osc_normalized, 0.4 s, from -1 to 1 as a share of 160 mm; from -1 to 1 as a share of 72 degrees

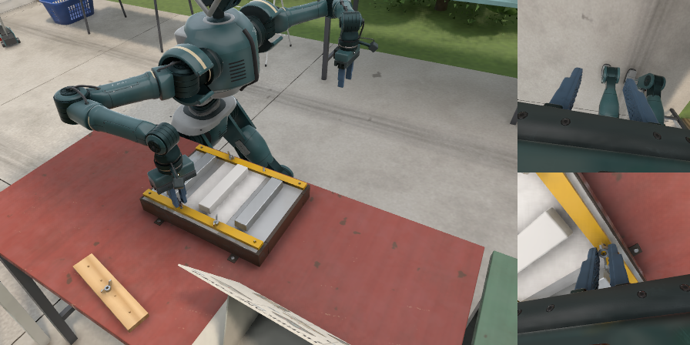R 211 -496 94, 0 0 -100, -36 -93 0, 14. L 386 235 144, 1 0 -100, -4 -100 0, 57. Base. Camera 814 -999 842, -42 62 -66, 85 52 -5

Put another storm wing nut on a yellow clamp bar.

[0.003, -0.002, -0.047, -0.002, 0.004, -0.317, 1.00, 0.000, 0.000, 0.000, 0.000, 0.000, 0.000, -0.04, 0.000, 0.000, 0.000]
